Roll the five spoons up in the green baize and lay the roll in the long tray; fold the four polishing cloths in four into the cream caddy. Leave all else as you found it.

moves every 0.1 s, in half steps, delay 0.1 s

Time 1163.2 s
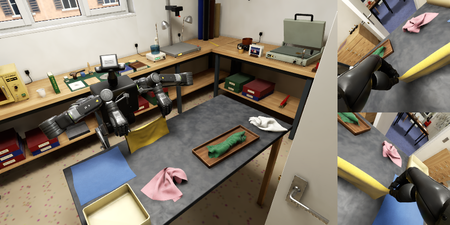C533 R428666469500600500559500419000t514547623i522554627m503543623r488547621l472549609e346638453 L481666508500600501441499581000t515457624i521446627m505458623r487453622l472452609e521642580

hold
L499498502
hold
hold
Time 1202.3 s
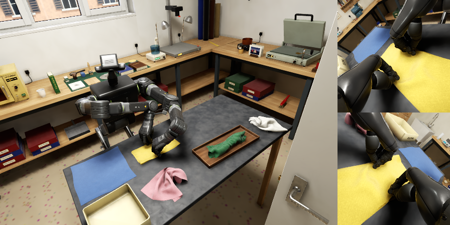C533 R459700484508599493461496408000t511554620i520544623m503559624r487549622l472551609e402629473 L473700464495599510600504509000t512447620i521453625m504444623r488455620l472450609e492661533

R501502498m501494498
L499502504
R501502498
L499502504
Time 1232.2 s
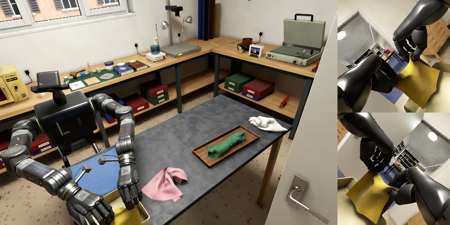C533 R436664346546582466576444468000t519543623i527556626m505557626r488551620l472551609e326644407 L453664359518582446492556582000t516457622i516443626m504445624r488453619l472448609e429647482

L499498504
hold
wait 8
R495500507502500501500 L495500507
R493504506 L495504507502500501500
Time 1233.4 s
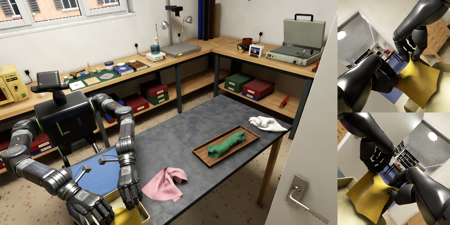C533 R436664346546582466576444468000t519543623i527556626m505557626r488551620l472551609e326644407 L453664359518582446492556582000t516457622i516443626m504445624r488453619l472448609e429647482

R492510510501500503500 L494510511504500501500
R491516512503500503500 L491516512505500504500e503500503
R488520515505500504500 L490522515505500504500
R485524516507500505500 L487522517505500504500
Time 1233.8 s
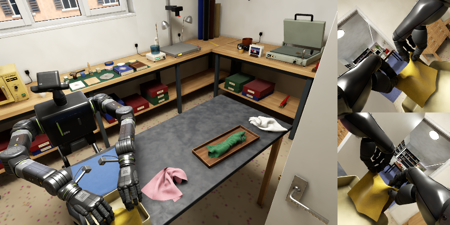C533 R435667347545583468577446467000t519543623i527556626m505557626r488551620l472551609e324644406 L452667360517584448491554584000t516457622i516443626m504445624r488453619l472448609e431647483

R484526520507500505500 L484526520507500505500
R483526523507500505500 L483526523509500505500
R480526525508500507500 L482528525509500505500
R479526526508500507500 L481526527509500505500
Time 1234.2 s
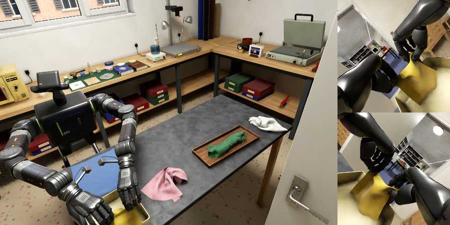C533 R433672350542586471578449464000t519542623i527556626m505557626r488551620l472551609e321644404 L450672363514586451490550586000t516457622i516443626m504445624r488453619l472448609e433647485

R479526526509500505500 L481526527508500507500
R479526526509500505500 L481526527508500507500
R480526525508500507500 L479526526509500505500
R480526525508500507500 L480526525509500505500
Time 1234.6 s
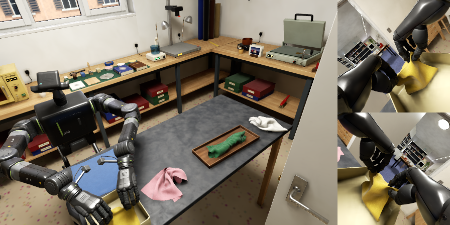C533 R429678356538589477581455461000t518542623i527556626m505557626r488551620l472551609e316643402 L446678368510590457487544589000t516457622i516443626m504445624r488453619l472448609e438648490

R481526527508500507500e487498495 L482526525509500505500e508500512
R479526526509500505500e487498495 L482526525508500507500e509500510
R482522525509500505500 L482522525508500507500
R483520523509500505500 L482522525509500505500
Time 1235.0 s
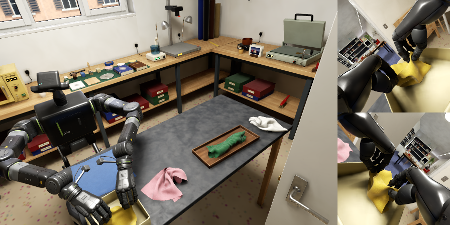C533 R425684360535592482582461459000t518542623i527556626m505557626r488551620l472551609e312643401 L442684373507592462486539591000t516457622i516443626m504445624r488453619l472448609e440648493

R481522523508500507500 L482522525509500505500
R480524525508498507500 L482522525509500505500
R481520523508498507500 L483520523508500507500
R483518523507500505500 L483518522506500507500
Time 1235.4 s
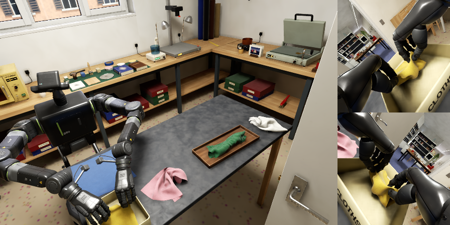C533 R422689365531594487584467457000t518542623i527556626m505556626r488551620l472551609e310643400 L439689377503594467484533593000t516457622i516443626m504445624r488453619l472448609e442649495

R483516522507500505500 L483516522507500505500
R484514520505500504500 L486514520505500504500
R487510518505500504500 L487510518505500504500
R488506515 L490506515
